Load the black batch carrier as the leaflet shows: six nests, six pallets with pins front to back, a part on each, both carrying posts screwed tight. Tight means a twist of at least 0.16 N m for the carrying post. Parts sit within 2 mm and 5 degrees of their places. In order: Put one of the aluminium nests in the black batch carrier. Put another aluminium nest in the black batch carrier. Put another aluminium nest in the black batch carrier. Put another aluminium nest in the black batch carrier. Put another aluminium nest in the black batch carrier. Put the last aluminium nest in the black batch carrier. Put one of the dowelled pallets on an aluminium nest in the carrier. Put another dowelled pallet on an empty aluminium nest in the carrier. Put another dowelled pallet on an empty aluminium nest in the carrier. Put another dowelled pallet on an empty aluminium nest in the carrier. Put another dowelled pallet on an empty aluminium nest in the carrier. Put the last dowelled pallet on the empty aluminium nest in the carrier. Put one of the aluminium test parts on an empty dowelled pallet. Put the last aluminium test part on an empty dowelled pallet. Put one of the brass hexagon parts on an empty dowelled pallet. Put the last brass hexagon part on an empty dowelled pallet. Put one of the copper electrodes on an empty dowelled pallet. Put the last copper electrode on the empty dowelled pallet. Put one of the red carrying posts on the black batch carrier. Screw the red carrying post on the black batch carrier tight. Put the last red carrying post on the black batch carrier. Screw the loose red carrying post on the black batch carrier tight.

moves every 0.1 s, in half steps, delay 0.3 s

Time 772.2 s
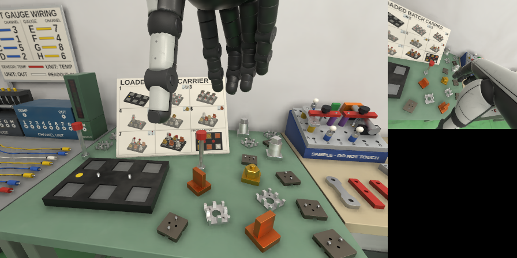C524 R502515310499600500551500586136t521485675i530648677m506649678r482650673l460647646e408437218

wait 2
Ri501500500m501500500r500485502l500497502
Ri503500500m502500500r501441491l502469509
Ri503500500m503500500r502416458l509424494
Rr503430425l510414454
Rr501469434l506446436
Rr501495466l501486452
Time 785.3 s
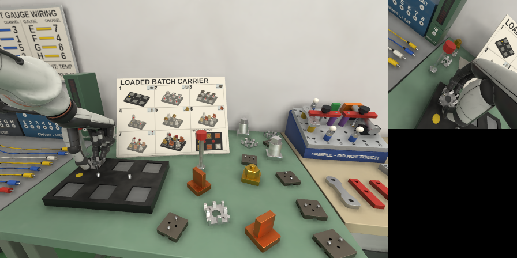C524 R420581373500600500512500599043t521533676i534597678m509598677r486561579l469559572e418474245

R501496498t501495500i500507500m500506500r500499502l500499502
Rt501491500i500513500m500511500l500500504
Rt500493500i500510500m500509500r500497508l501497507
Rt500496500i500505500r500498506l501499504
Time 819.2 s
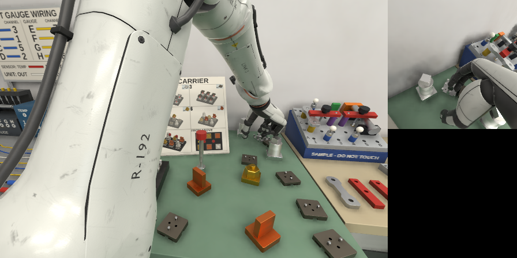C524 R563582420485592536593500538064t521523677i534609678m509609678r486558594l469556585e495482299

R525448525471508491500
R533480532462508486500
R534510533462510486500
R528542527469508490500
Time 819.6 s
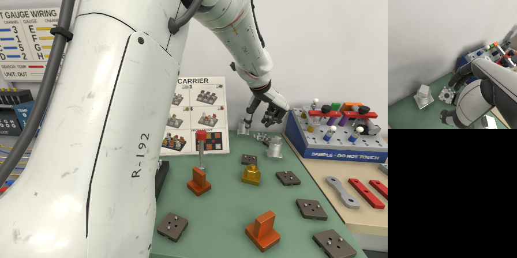C524 R567569423490597524594501534066t521523677i534610678m509610678r486558594l469556585e495484303

R520558518479504493500
R509548508490502494500
R502526501
hold
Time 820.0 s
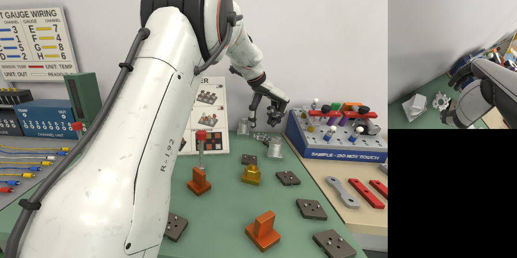C524 R573575427498600502596502529066t521523677i534610678m509610678r486558594l469556585e499494317

R498502499500500500500
hold
hold
R499510497
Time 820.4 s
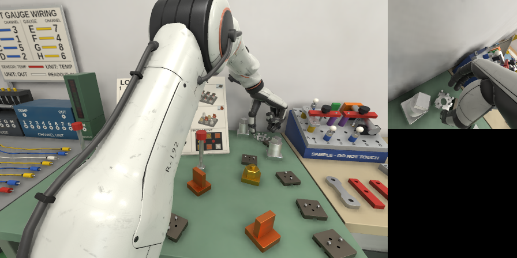C524 R574581428500600499596501528066t521523677i534610678m509610678r486558594l469556585e500498321

R499524497
R499530497
R498526499
R497514498
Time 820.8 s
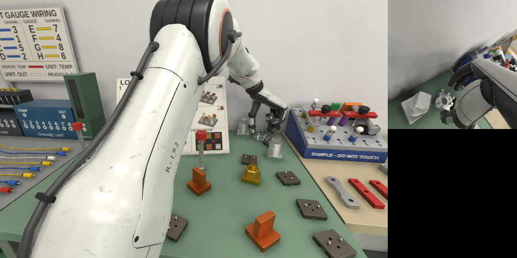C524 R574583428499600499596501528066t521523677i534610678m509610678r486558594l469556585e501499322

hold
R499496497
hold
hold
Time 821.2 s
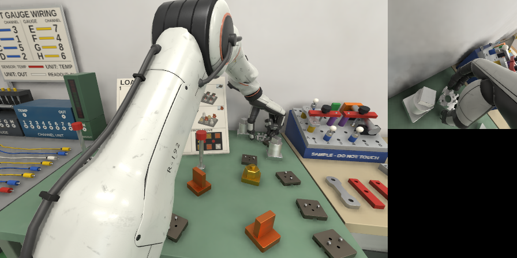C524 R573588428499600499596501528066t521523677i534610678m509610678r486558594l469556585e501499322

hold
Rt500505500i500495500m500494500
hold
Rt500505500i500495500m500494500
Rt500504500i500495500m500494500
Rt500504500i500495500m500494500
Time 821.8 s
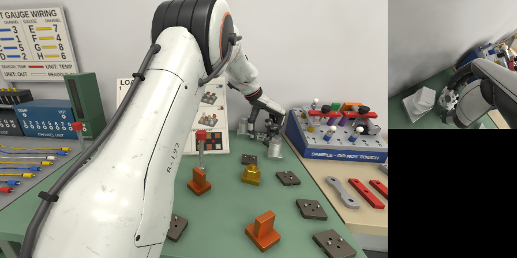C524 R573587428500600499596501528058t521526677i534606678m509605678r486558594l469556585e501499322

Rt500504500i500495500m500494500
Rt500504500i500495500m500494500
Rt500499500i500495500m500498500
Rt500501500i500499500
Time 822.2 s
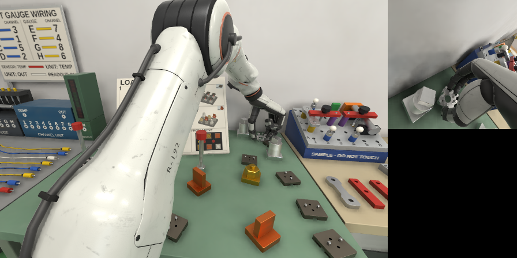C524 R573587428500600499596501528049t521530677i534601678m509599678r486558594l469556585e501499322

Rt500509498i500498499m500496498r500500498l501500498
Rt501516497i499496498m500494497r500500496l501501496
Rt501519496i499493498m500492497r500500496
Rr500500496l501501496
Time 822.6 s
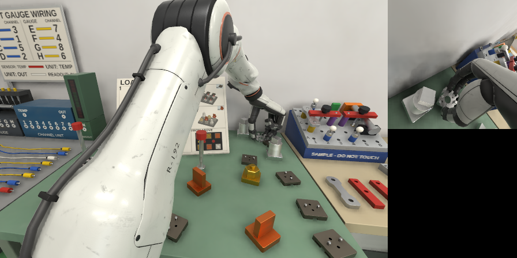C524 R573587428500600499596501528046t521530677i534598678m509597678r486558594l469556585e501499322

Ri499492499m499491497r500500496l501501497
Rr500500496l501501497
R499490497r500501496l500501497
R497476496499502502500r500501496l500500497
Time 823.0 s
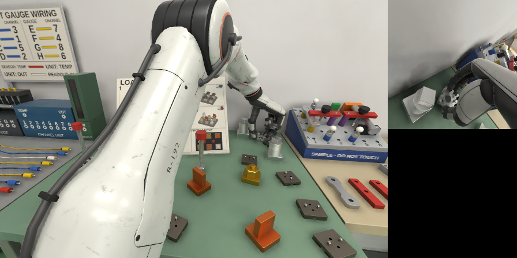C524 R573587428500600499596501528042t521533676i533597678m509596678r486558588l470557579e501499322

R488456489498508508500i500493498r499501496l500501497
R472438473494516515500
R454428456492518518500r499501497l500501497
R434428442493518517500
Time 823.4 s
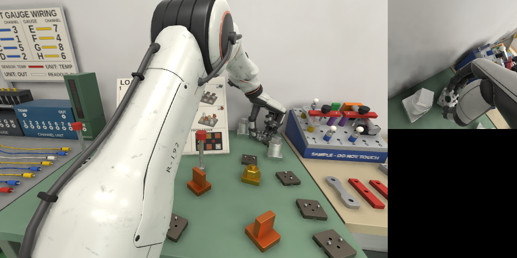C524 R573584427498600499596502526042t521533676i533597678m509596678r486558584l470558576e501499322

R421428433494514510500r500502498
R414434429497510505500
R410440427496510503500
R408446430497508501500
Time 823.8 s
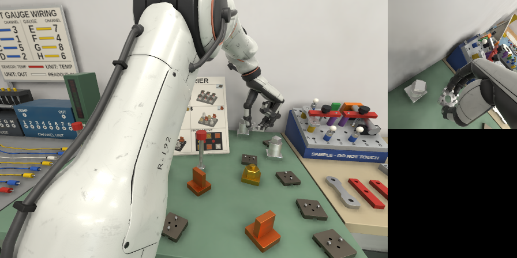C524 R561569417487599497598514513042t521533676i533597678m509596678r486559580l469559573e497493317

R407450429498506499500
R403452427499504497500
R402456429499504497500
R400460428497506496500
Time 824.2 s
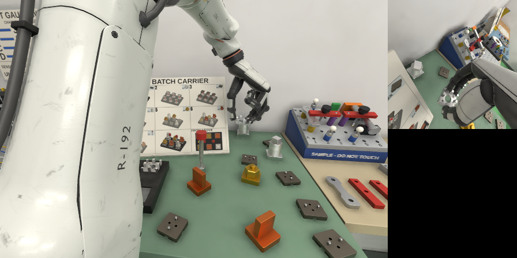C524 R539555400487599498599513506042t521533676i533597678m509596678r486560580l469559572e483478295

R400466428497506496500
R395472425499504497500
R398484424499504497500
R401496424497504498500
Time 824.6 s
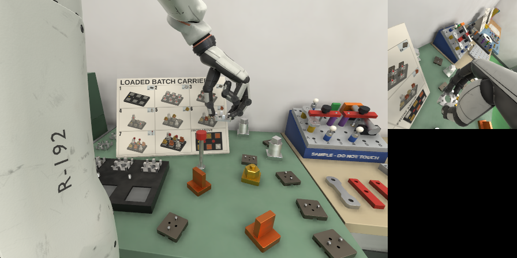C524 R518546385492600501600508502042t521533676i533597678m509596678r486560580l469559572e475473276

R401512424497504498500
R406532427497506498500
R411552425497506498500
R420566430496504500500
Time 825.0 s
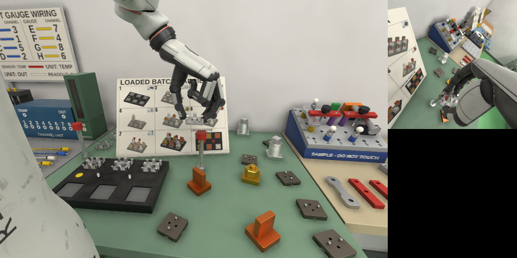C524 R499545370496600502600504500042t521533676i533597678m509596678r486560580l469559572e474472263

R424578432495504502500
R427582434495506502500
R435580436497506501500
R441576442497504501500
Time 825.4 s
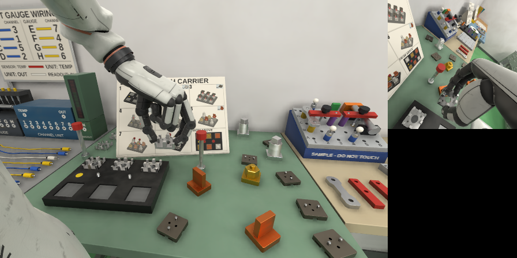C524 R480556355499600502600501496042t521533676i533597678m509596678r486560580l469559572e477473253

R455564454
R475546475496502503500
R491526488
R497510496
